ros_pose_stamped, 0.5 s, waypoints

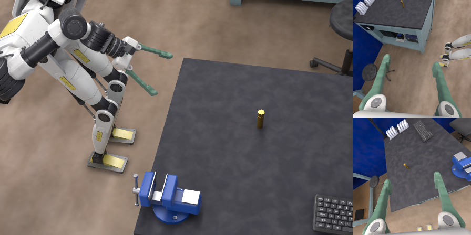R 522 -491 1272, 77 7 -63, -18 -93 -32, 124. L 327 448 1318, 39 -56 -73, -92 -20 -33, 124. Camera 887 -1603 2518, -17 59 -79, 98 21 -6
right_pose: {position: {x: 0.5216, y: -0.4914, z: 1.2725}, orientation: {x: -0.890, y: 0.152, z: -0.416, w: 0.108}}
right_gripper: {position: 0.1240}
left_pose: {position: {x: 0.3265, y: 0.4481, z: 1.3176}, orientation: {x: 0.687, y: -0.628, z: 0.357, w: 0.083}}
left_gripper: {position: 0.1240}

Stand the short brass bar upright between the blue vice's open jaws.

right_pose: {position: {x: 0.6291, y: -0.4467, z: 1.1955}, orientation: {x: -0.925, y: 0.115, z: -0.356, w: 0.068}}
left_pose: {position: {x: 0.3271, y: 0.4480, z: 1.3175}, orientation: {x: 0.687, y: -0.628, z: 0.357, w: 0.084}}
